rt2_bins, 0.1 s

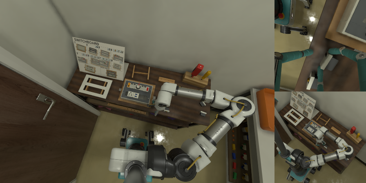R 387 -140 16, 4 -2 -100, 95 -31 4, 46, tips 0 -27 199, 26 15 200, -27 16 200. Base. Camera 161 -2 954, 36 4 -93, 9 -100 0

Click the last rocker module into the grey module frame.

0 129 130 136 133 128 124 209 128 128 128 128 128 128 129 128 128 128 128 128
